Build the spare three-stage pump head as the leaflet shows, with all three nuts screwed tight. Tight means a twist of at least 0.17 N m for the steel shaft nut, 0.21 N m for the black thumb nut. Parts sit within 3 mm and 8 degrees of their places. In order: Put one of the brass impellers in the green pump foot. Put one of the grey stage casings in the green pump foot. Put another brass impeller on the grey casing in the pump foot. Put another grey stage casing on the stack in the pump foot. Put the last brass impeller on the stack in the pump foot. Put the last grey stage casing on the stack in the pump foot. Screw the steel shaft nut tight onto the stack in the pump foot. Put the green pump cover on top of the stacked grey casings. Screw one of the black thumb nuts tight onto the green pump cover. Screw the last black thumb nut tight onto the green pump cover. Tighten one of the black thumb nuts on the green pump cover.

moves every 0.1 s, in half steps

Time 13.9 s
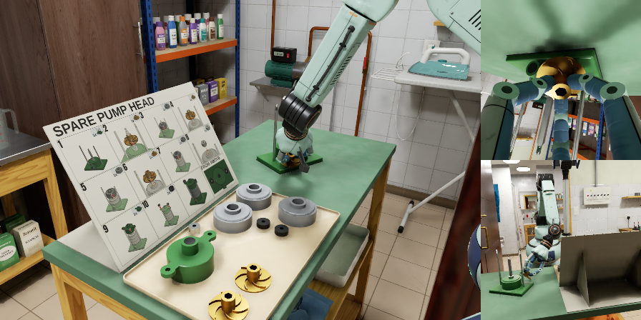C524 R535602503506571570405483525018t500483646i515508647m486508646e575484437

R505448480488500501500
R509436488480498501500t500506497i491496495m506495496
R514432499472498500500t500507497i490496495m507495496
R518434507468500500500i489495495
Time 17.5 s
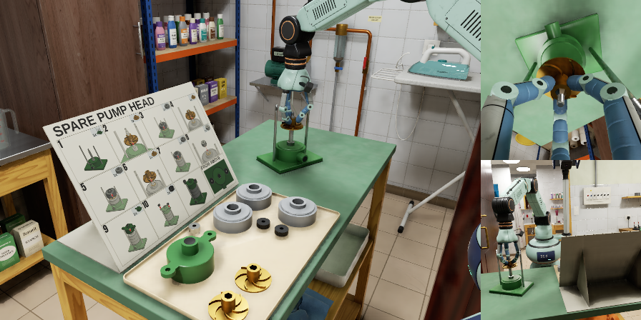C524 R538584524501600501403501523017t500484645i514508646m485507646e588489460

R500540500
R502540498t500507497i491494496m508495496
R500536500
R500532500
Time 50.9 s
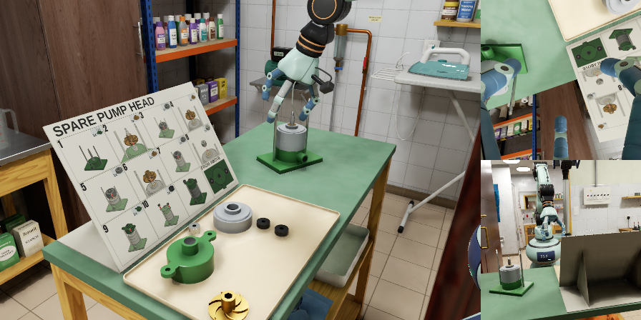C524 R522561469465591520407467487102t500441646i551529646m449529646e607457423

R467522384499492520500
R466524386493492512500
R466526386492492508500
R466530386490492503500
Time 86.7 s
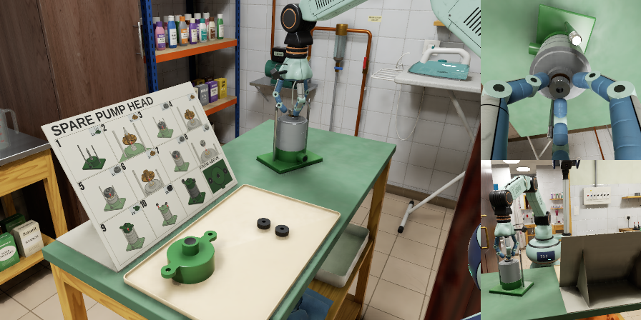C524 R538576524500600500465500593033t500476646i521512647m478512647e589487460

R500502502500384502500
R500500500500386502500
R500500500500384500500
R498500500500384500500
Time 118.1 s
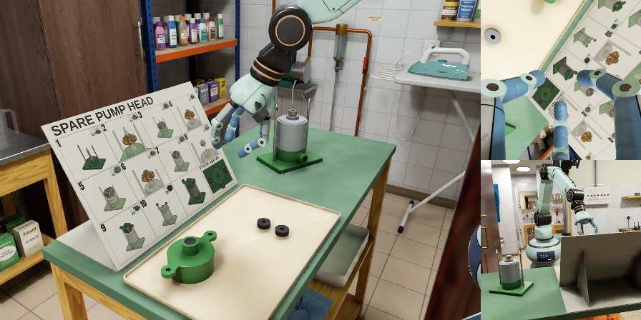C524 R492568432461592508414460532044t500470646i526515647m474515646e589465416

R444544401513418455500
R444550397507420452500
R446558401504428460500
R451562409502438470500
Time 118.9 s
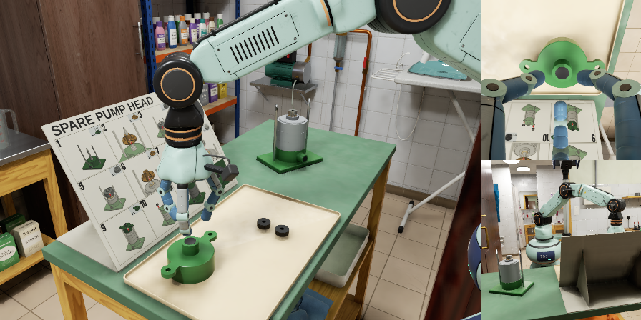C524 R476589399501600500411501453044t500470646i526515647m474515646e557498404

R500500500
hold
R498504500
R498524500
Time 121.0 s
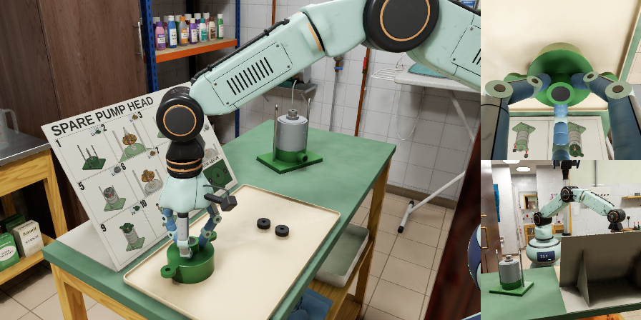C524 R475603399500600499411500455027t500478646i519511646m482510645e554504404

Rt500506498m505497498
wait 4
R500496500
hold
hold
hold
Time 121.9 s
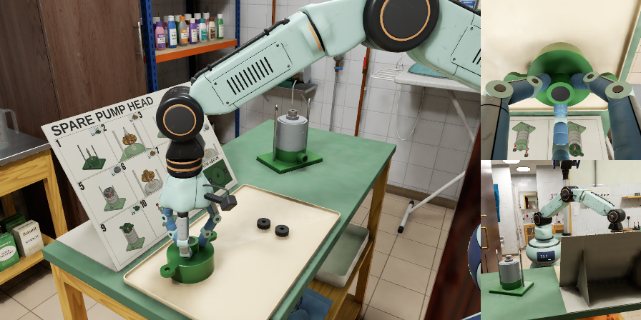C524 R475603399500600499411500455028t500478646i519511646m481510645e554504404

R500494500
R500488500i493494497
R502468502
R505446510
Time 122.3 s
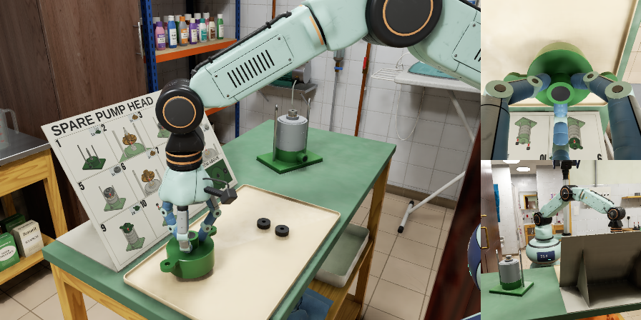C524 R475598399500600499411500455028t500478646i519511646m481511646e555503404

R516428533t500507497i492493495m507496496
R529422556500504500500t500508497i490493495m509495496
R536424572500506500500t500509496i489492494m510495495
R540434578500506500500
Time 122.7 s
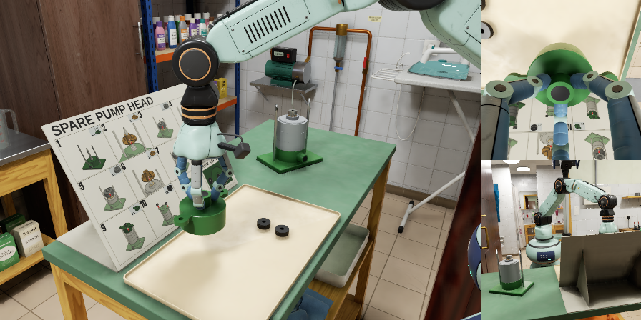C524 R482582412499600499410499457027t500478646i519510646m482510645e562490410

R541438583500508498500m509495496
R541442583502508498500
R541448585502508498500
R543448587500508500500
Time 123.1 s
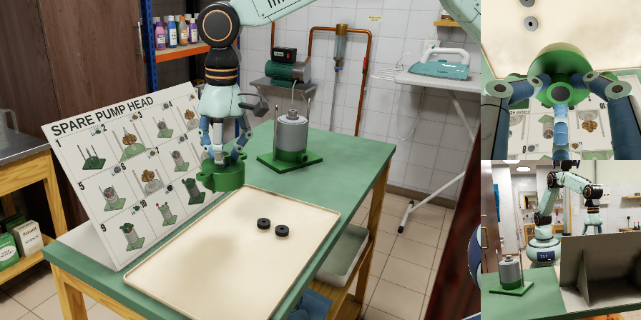C524 R491570431499600500407499463027t500478646i519510646m482510645e571480418

R545450587500510500500
R545452589500510498500
R545454591500510498500
R545456591502512500500
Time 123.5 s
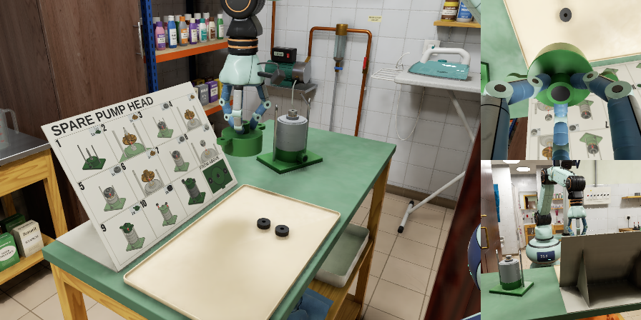C524 R500562448499600499405499469027t500478646i519510646m482510645e579474425

R547458591502512500500
R545460591500510498500
R545462591500510498500
R545464593502512500500
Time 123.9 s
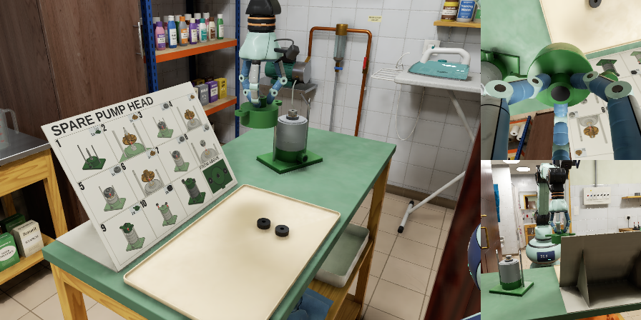C524 R511552471500600499402499478027t500478646i519510646m482510645e586471431

R547466593502512500500
R547468595500510498500
R547474595500510498500
R549478595502510500500
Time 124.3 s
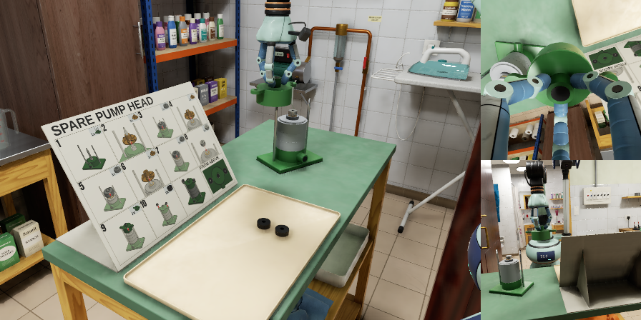C524 R522546492500600499401500486027t500478646i519510646m482510645e589472439

R549482595502508500500
R549486595502508500500
R549498597500508498500
R547512593500508498500
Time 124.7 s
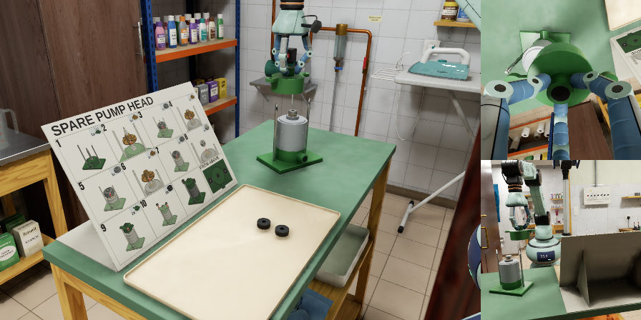C524 R531544510500600500400500492027t500478646i519510646m482510645e591476449

R539538580502506500500
R531558558502504500500
R516566531
R505560510
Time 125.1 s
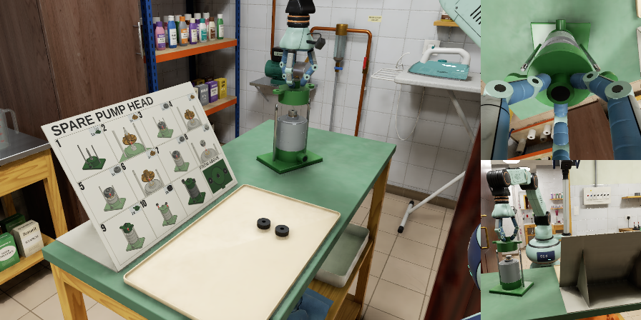C524 R538556524500600500400500495027t500478646i519510646m482510645e592482457

R500536500m508494496
R500508498
hold
hold
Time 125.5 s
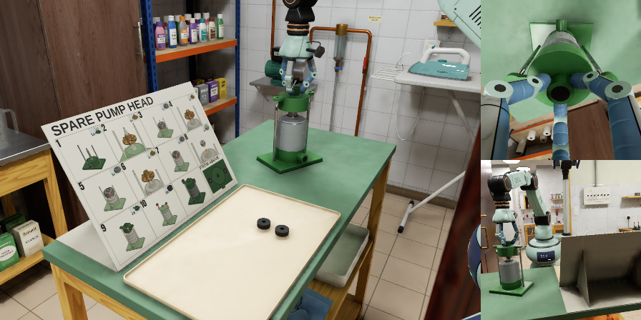C524 R538561524500600500400500495027t500478646i519510646m482510645e591483457

R500502498
R500508498500502500500
R502512498
R502512498502502502500
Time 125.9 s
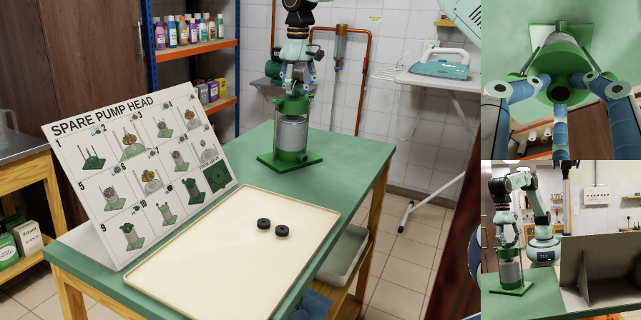C524 R538564524500600500400500496027t500478646i519510646m482510645e591483457

R500512498
R500510500500500500500
R500512500
R500512500
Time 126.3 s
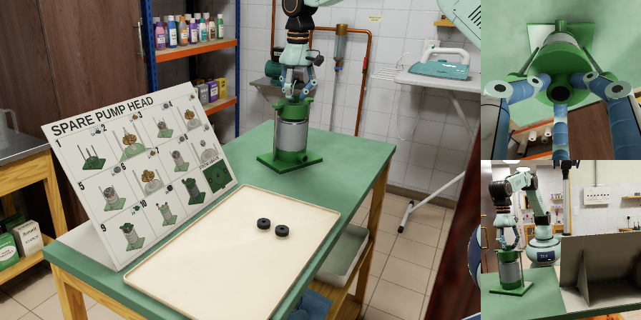C524 R538567524500600501400500497027t500478646i519510646m482510645e591483457

R502512498
R502512500
R500510500
R500508500
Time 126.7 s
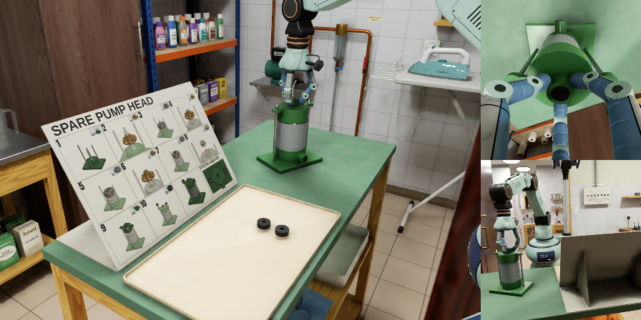C524 R538570524499600501400500497027t500478646i519510646m481510645e591484458

R500504500
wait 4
R500500498
hold
hold
Rt500507497i492494496m507496497
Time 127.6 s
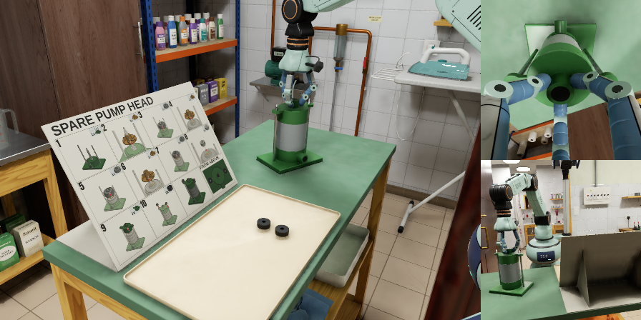C524 R538570524500600501400500496027t500478646i518510646m481510645e590484458

R502494500t500502499i497498499m502499499
R500472500t500499500i501501500m499501500
R498448494t500497500i503501500m497501500
R492444469502498502500t500495500i504503500m496502500
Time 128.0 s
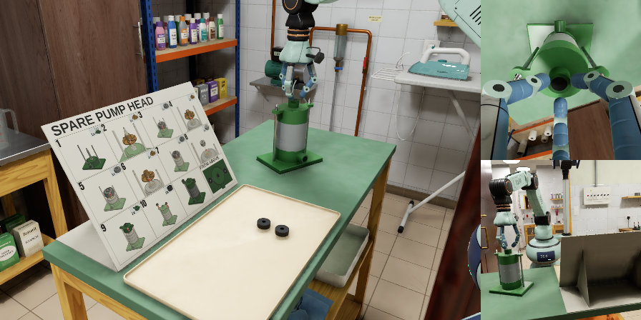C524 R538563522499600501400499496031t500476646i520511646m480511645e591483457

R483458441504496504500t500489501i510506501m491506501
R477482411513494513500m492506501
R472504392523490523500i507504500m493504501
R473518382526486532500t500497500
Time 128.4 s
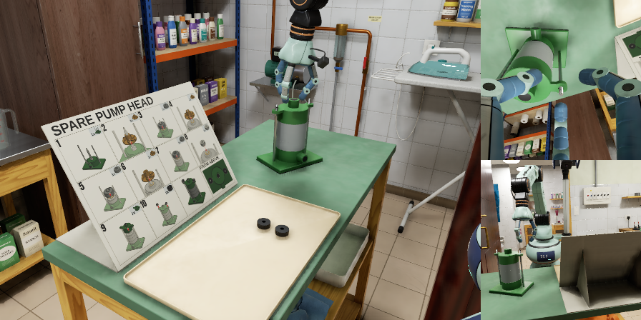C524 R533560506489599511401490491050t500467647i528516647m472516646e597468441

R474528386526484534500m498501500
R474536390520482527500
R472540392513482519500
R470544394505480510500
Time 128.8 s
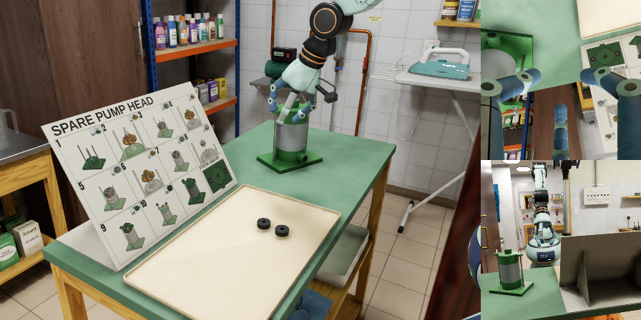C524 R525569478466591523408472473053t500465646i530517646m470517646e604459427

R470546394498480502500
R470550396492480492500
R470552398489480483500
R468556402484482471500
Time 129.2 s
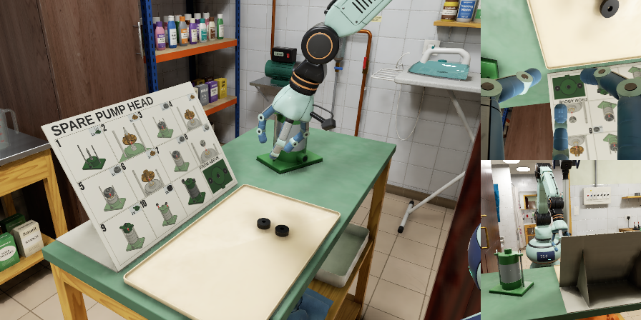C524 R518580455471595514411478461054t500465646i530517646m470517646e598461423

R467560404480484461500
R467566406482486459500
R471568416486488463500
R479564439491490477500
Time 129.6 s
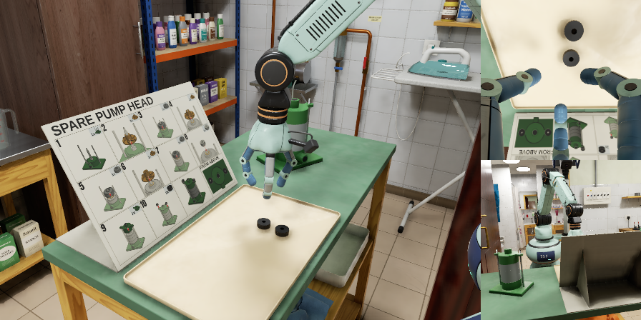C524 R513592437496600502411498454054t500465646i530517646m470517646e579473422

R490552465496494492500
R497528486
hold
R500500500
hold
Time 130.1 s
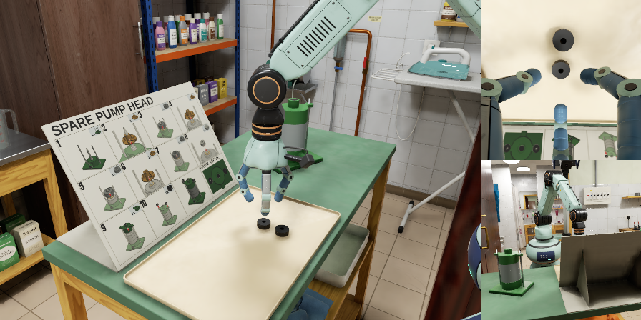C524 R512600433500600500412500452054t500465646i530517646m470517646e574478421

R500504500t500505500i496498500m504498500
R502524500
R502544500i496498500m504498500
R500548500t500502499i497498499m503498499
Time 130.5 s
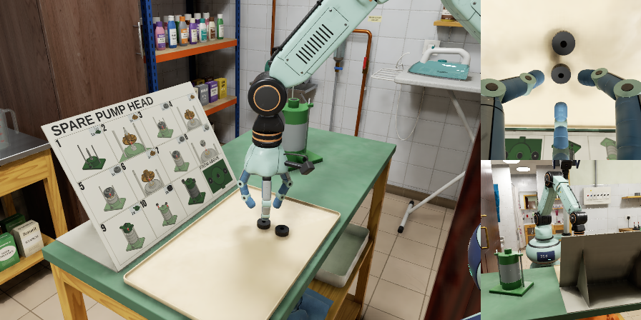C524 R512603432500600500412500452046t500469646i527516646m473516646e572480422

R500542500t500509497i489493496m511493496
R502532500t500503499i496498499m504498499
R502524500t500507498i491495497m509495497
R500512500t500496502i505503502m495503502
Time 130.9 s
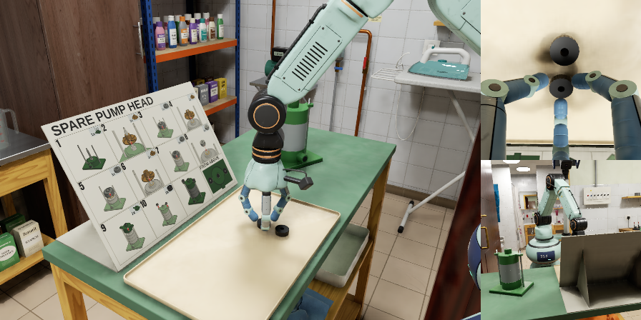C524 R512612432500600500412500452031t500475645i520512644m480512644e568485422

hold
Ri507504503m494504503
Ri503502501
Rt500505501i496498501m504498501
